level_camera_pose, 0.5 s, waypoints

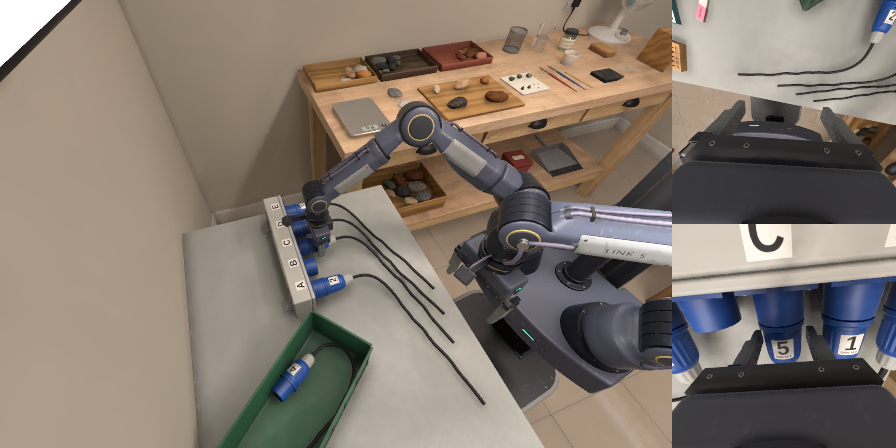R -42 862 606, 0 100 0, -34 0 94, 62. L 283 591 304, 0 100 0, -45 0 89, 110. Camera 906, 1 78 63, 100 -2 0
R490715402500600500466500594062 L571648326500600500455500589110

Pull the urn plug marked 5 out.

R490716402500600500466500594033
